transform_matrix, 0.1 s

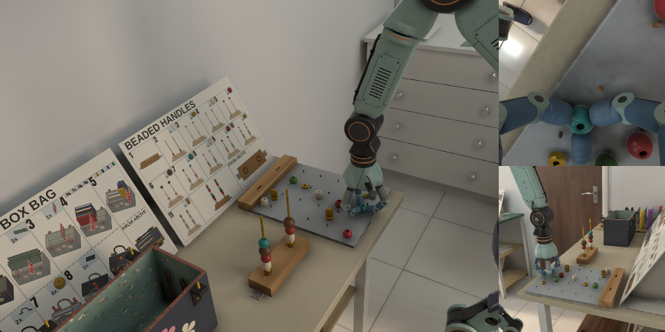R 371 -35 817, -1 0 -100, 99 -12 -1, 17, tips 0 -17 132, 14 8 132, -15 8 132. Base. Camera 232 906 1610, 35 -75 -56, -93 -36 -10
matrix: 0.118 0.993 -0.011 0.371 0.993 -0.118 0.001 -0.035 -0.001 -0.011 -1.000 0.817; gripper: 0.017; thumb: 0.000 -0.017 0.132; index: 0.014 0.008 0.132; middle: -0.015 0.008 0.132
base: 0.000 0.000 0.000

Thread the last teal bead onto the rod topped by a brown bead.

matrix: 0.118 0.993 -0.011 0.371 0.993 -0.118 0.001 -0.035 -0.001 -0.011 -1.000 0.818; gripper: 0.003; thumb: 0.000 -0.016 0.131; index: 0.010 0.006 0.131; middle: -0.012 0.006 0.131
